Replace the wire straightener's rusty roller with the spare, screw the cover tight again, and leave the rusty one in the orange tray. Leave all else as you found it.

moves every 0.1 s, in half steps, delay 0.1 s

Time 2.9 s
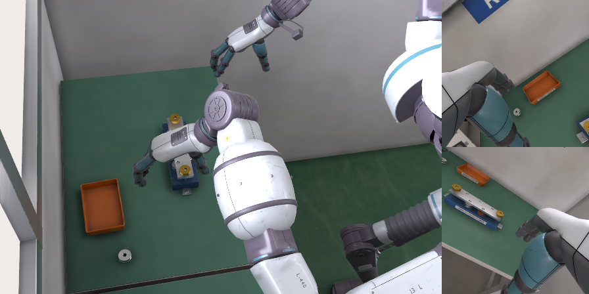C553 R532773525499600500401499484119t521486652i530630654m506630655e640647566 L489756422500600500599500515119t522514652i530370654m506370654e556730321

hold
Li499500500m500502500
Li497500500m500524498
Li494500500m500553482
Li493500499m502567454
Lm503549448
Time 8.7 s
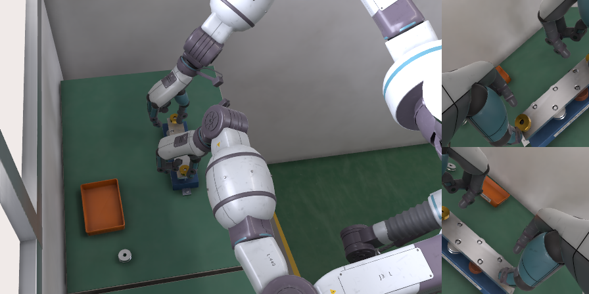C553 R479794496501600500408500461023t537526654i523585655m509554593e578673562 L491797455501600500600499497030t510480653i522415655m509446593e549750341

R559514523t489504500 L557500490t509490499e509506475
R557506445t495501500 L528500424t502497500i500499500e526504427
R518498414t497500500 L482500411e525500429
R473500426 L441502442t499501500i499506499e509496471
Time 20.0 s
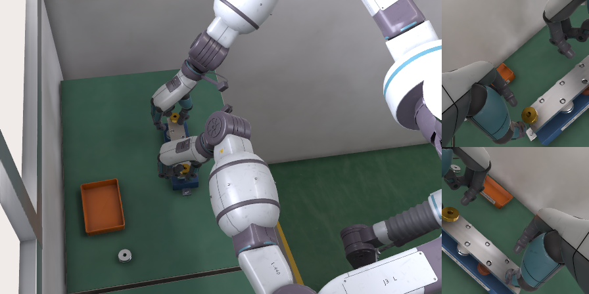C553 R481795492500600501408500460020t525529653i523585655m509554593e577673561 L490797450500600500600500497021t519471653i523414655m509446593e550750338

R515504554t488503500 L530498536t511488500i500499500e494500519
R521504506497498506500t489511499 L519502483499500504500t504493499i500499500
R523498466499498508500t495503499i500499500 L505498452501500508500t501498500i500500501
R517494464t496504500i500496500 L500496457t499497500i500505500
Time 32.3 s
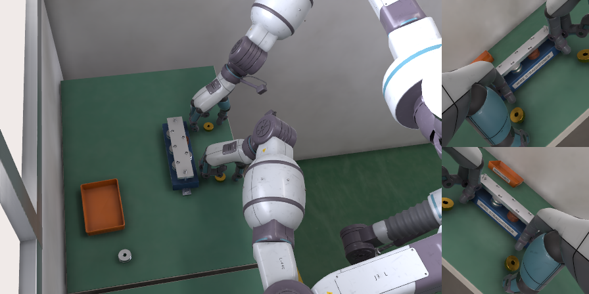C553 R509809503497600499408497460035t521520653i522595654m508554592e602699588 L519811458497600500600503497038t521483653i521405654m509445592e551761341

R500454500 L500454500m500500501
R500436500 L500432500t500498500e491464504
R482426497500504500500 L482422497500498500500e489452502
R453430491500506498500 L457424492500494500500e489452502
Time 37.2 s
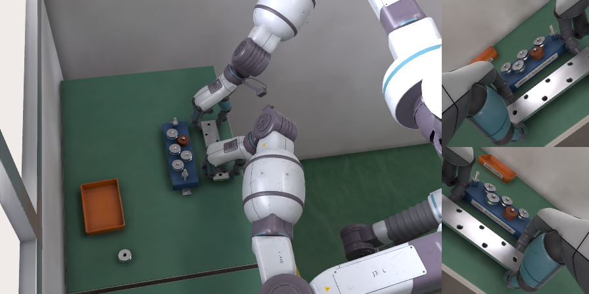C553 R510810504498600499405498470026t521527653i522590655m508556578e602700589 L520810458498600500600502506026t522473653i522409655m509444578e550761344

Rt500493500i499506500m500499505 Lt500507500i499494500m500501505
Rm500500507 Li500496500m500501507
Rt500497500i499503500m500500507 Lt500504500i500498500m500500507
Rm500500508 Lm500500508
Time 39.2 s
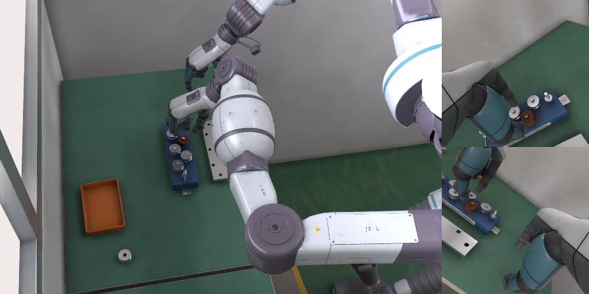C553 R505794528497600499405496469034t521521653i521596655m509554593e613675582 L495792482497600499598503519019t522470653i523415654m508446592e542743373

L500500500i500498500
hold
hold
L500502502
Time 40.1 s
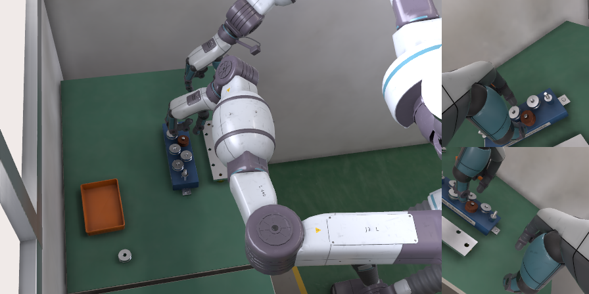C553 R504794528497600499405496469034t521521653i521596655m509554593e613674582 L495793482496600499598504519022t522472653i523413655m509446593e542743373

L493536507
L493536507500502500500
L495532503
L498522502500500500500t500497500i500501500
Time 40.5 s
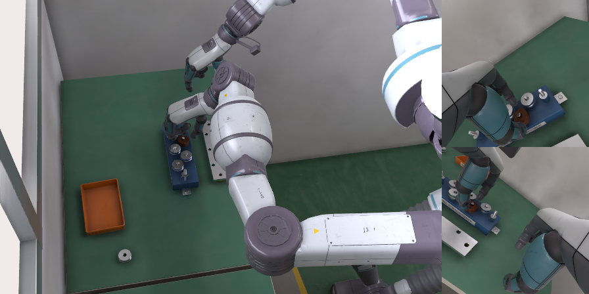C553 R504794528497600499405496469034t521521653i521596655m509554593e613675582 L493800483497600499598503518022t522472653i523413655m509446593e542747374

L500516500t500494500i500504500
L500516500t500494500
Lt499495500i500504500
L500504500t500500499i501504500
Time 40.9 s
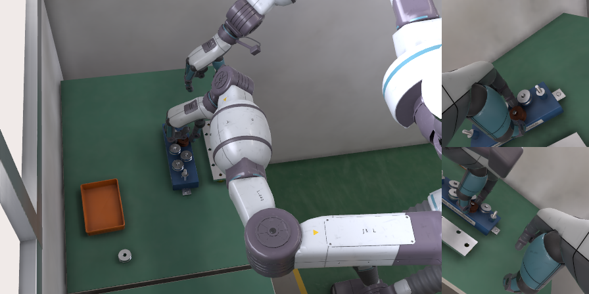C553 R504794528497600499405496469034t521521653i521596655m509554593e613674582 L493803484497600499598503518015t521467654i523416655m509446593e543750374

Li501504500
Lt500496499i500502500
Lt500490499i500505499m500500497
Lt501486497i501509497m500501496
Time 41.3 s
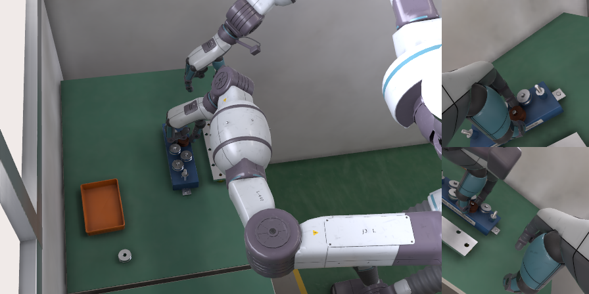C553 R504794528497600499405496469034t521521653i521596655m509554593e613674582 L493803483497600499598503518015t521467653i523418655m509446593e543750374

Lt501487497i501510497
Lt502487497i502511497m500500496
Lt501487497m500500496
Lm500500496
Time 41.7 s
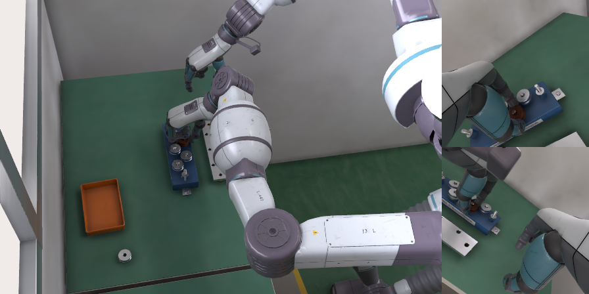C553 R504794528497600499405496469034t521521653i521596655m509554593e613674582 L493803484497600499598503518013t521465653i523418654m509446587e543750374

L500492500m500500496e498486500
L500476500
L500462500m500500496
L498454500
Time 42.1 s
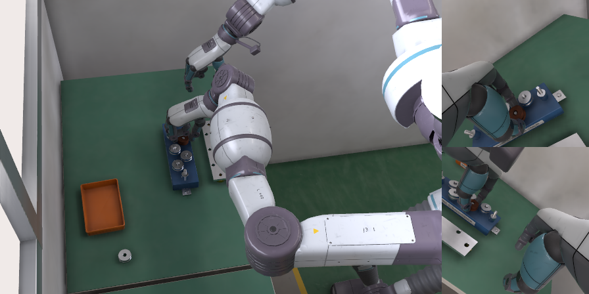C553 R504794528497600499405496469034t521521653i521596655m509554593e613674581 L493801484497600499598503518012t521465653i523418654m509446583e542748374

L490454490500502500500m500499497
L473454473500504500500
R500500500 L452466450500508500500e500474453
L433486433500512500500m500499499e503482440
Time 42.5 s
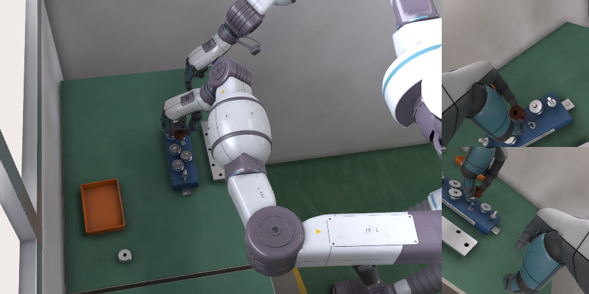C553 R505794528497600499405496469034t521521653i521596655m509554593e613674581 L489791480496600499599504516013t521465653i523418654m509445580e542744372

L425506423500512500500e508500432
L423512421500512500500e510508433
L421510420502512500500e510504437
L423510421502514500500e511504439
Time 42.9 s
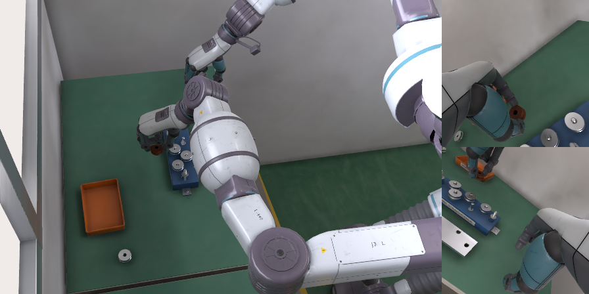C553 R504794528497600499405496469034t521521653i521596655m509554593e613675582 L474792465497600499600503508013t521465653i523418654m509444579e543742360

L423508419502514500500e512506445
L423510419500512500500e513506452
L423512421500512500500e512506457
L421510422502512502500e511506463
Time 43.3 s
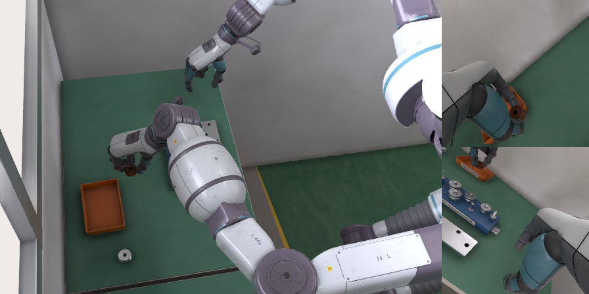C553 R504794528497600499405496469034t521521653i521596655m509554593e613675582 L456794446497600499600502497013t521465653i523418654m509444579e546743347

L426512425502512502500e510508469
L433520431502512502500e509512475
L453532449500510500500
L473540473t502488497
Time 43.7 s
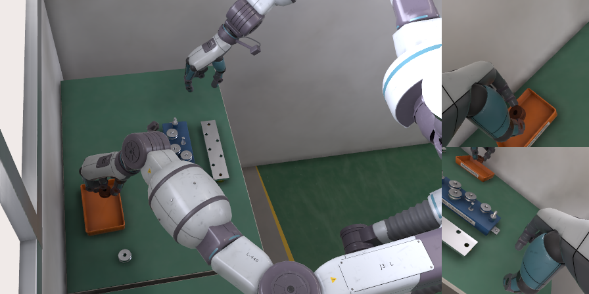C553 R504794528497600499405496469034t521521653i521596655m509554593e613675582 L443797433497600500599503489013t521465653i523418654m509444579e547744343

L491534492
L498518500
hold
hold
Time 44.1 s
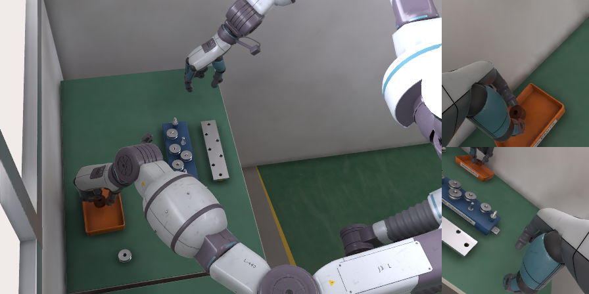C553 R504794528497600499405496469034t521521653i521596655m509554593e613675582 L441803431497600500599503488013t522465653i523418654m509444579e548748343

hold
hold
hold
L500498500
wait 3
L498514498
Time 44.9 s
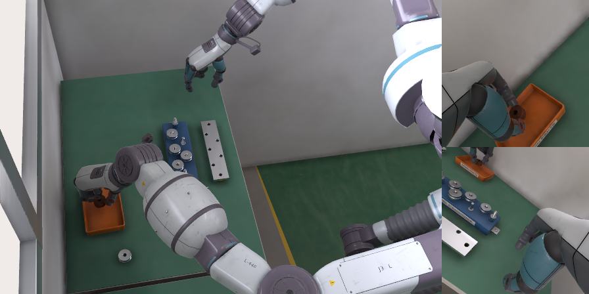C553 R504794528497600499405496469034t521521653i521596655m509554593e613675582 L441803431497600500599503488013t522465653i523418654m509444579e548748343

L498530498
L498534498
L498526500
L500518500
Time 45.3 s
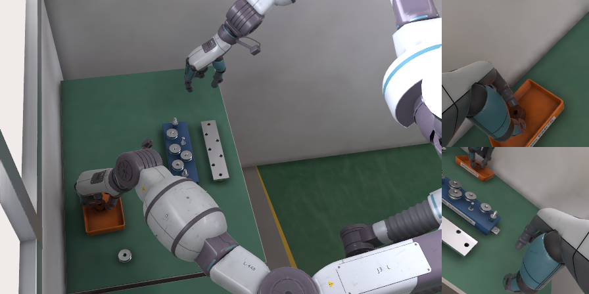C553 R504794528497600499405496469034t521521653i521596655m509554593e613675582 L440808431497600500599503488013t522465653i523418654m509444579e548750343

L502518500t501491498i501509498
Lt500497499i500503499
Lt500501500i500499500
hold
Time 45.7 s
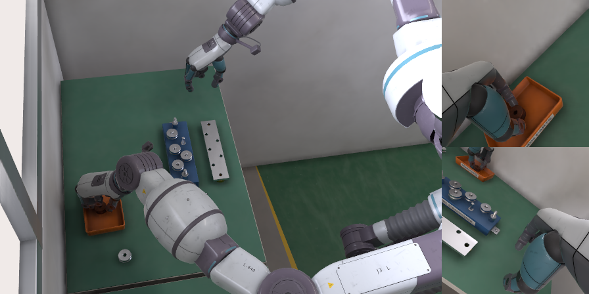C553 R505794528497600499405496469034t521521653i521596655m509554593e613675582 L440810431497600500599503488014t522465653i523417655m509444579e548752343

Lt500502500
Li500500499
Lt500504500i500499500
Li500498500
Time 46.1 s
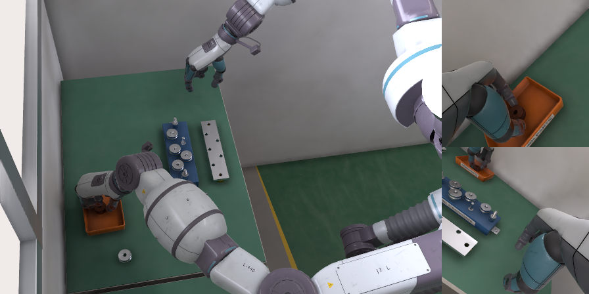C553 R505794528497600499405496469034t521521653i521596655m509554593e613675582 L440810431497600500599503488015t522466653i523415654m509444579e548752343

Lt500504501
L500502500t500504501i500499500
L500488500t500504501i500501500e498486498
L500468500t500504501i500502500e499478494
L500444498t500502500m500501503e499472492
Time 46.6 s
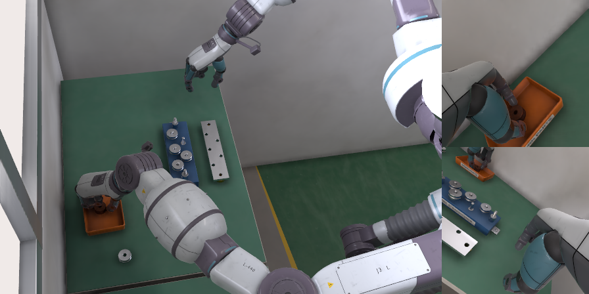C553 R504794528497600499405496469034t521521653i521596655m509554593e613674582 L440809431497600500599503488020t522470653i523414655m509444579e548750343

L505432493500498500500t499502500i499498500m500500507e500468488
L520442467502492500500t499503500i499496500m500500507e509470461
L536464437500484500500m500500508e520480437
L546484417500480500500m500500506e531490418
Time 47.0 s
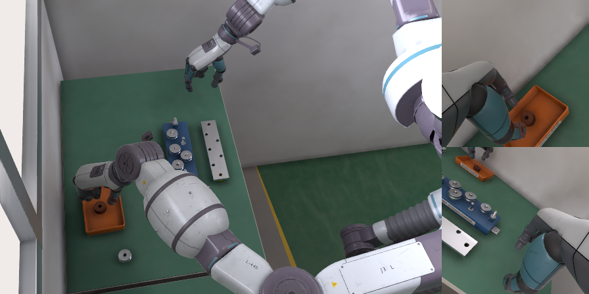C553 R504794528497600499405496469034t521521653i521596655m509554593e613674582 L442798428497600500599503490023t522472654i522413655m509445585e548745339

L551496412500480500500m500500503e536496417
L553500410500478500500m500500503e539502420
L552502414500478498500e540502426
L550508418500478498500e539504434
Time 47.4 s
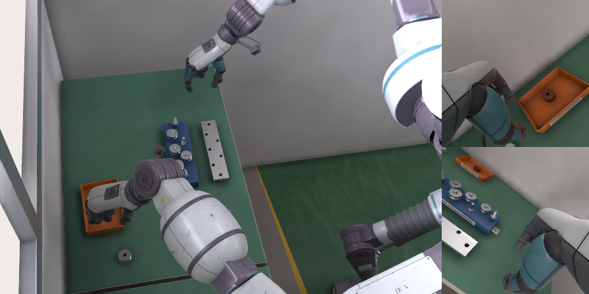C553 R504794528497600499405496469034t521521653i521596655m509554593e613675582 L453795408495600500600505507025t521474654i522411655m509445591e558744318

L547518423500480498500m500500501e538506440
L532528449498488498500
L515534474
L503524494
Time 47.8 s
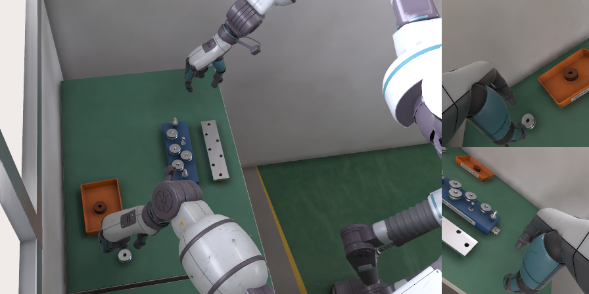C553 R505794528497600499405496469034t521521653i521596655m509554593e613675582 L461798395495600500598505518025t521474654i522411655m509445592e563746310

L500512500
hold
hold
hold
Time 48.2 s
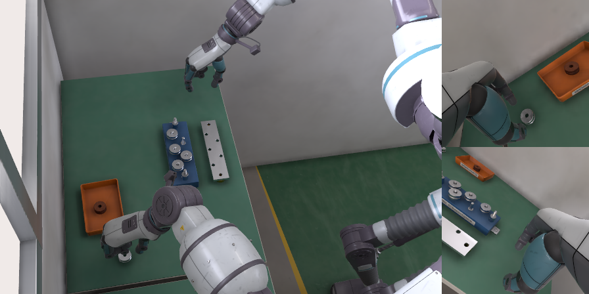C553 R504794528497600499405496469034t521521653i521596655m509554593e613674582 L461802395496600499598504518025t521474654i522411655m509445592e564747309

hold
L495516505
L490534510
L490540512
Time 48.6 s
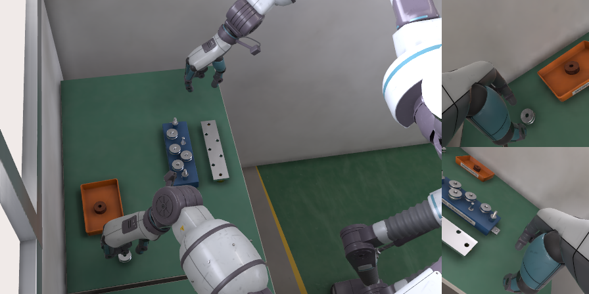C553 R505794528497600499405496469034t521521653i521596655m509554593e613674582 L461804395496600499598504518025t521474654i522411655m509445592e563749311

L492534509t500497499i500501500
L497526504t500493499i500504500e499508504
L500522500t500494500e500504502
L498512500i500505500
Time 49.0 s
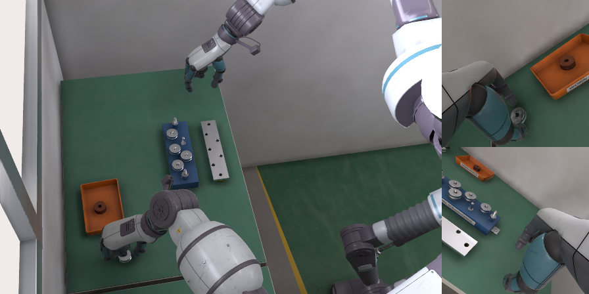C553 R504794528497600499405496469034t521521653i521596655m509554593e613674582 L460810397496600499598504518020t521470653i522413655m509445592e562751312

L500506500500498500500t500497500i501505500
Lt500496500
L500502500500500500500t500496500i500505500
Lt501500500i500501500
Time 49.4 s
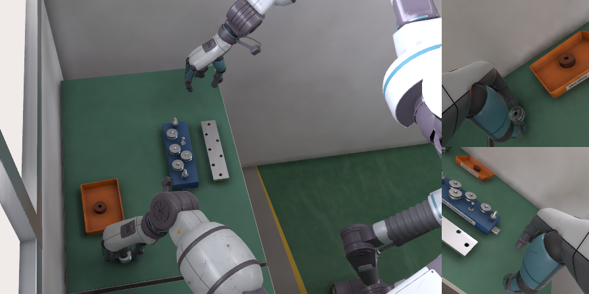C553 R505794528497600499405496469034t521521653i521596655m509554593e613675582 L460811397496600499598504519015t521467653i523417655m509445592e562752313

Lt501496499i501505499m500500499
Lt501491498i501509498m500501496
Lt501488497i501511497
L498500500i501510497m500500496
L498484498t501487497i502511497m500500496
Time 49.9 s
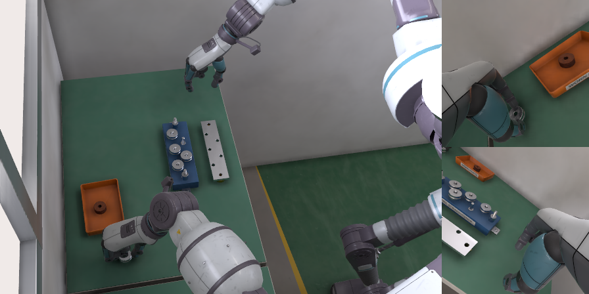C553 R505794528497600499405496469034t521521653i521596655m509554593e613675582 L460811397497600499598504519013t521466653i523419655m509446589e562752312

L500464500t501488497m500500496
L500432500m500500496
L503412507m500500496e494454499
L511408528e488450508
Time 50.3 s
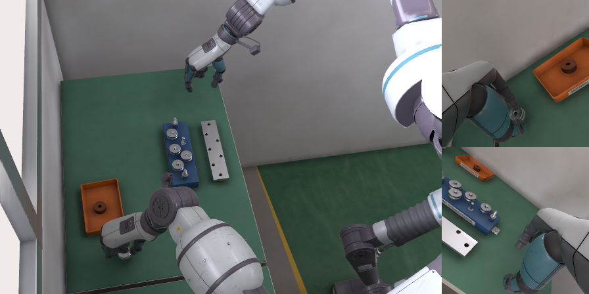C553 R504794528497600499405497469034t521521653i521596655m509554593e613674582 L459804397496600499598504519012t521465653i523419655m509446585e562749312

L520422557m500500496e479462527
L530456581e475480538
L535482598e468488553
L540498605m500498498e466498561
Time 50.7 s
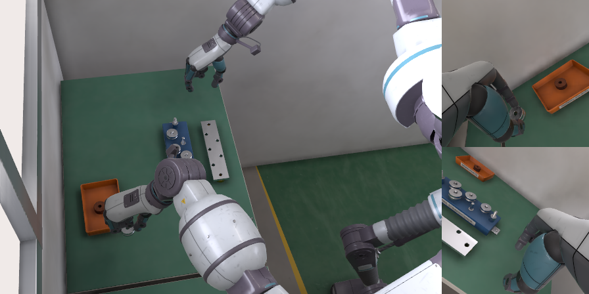C553 R505794528497600499405496469034t521521653i521596655m509554593e613674582 L463789407496600500598504519012t521465653i523419655m509446580e559741316

L540500605e468500563
L540500605e470500566
L538500605e468498571
L538500605e470498576
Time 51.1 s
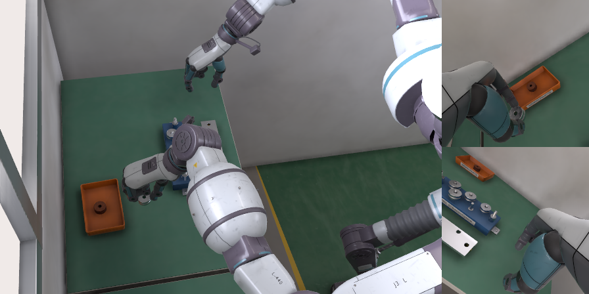C553 R504794528497600499405497469034t521521653i521596655m509554593e613674582 L472789428496600499598504519013t521465653i523419655m509444578e552741329

L540500603e474504575
L540498603e475500581
L540500605e479502582
L538500605e480500586
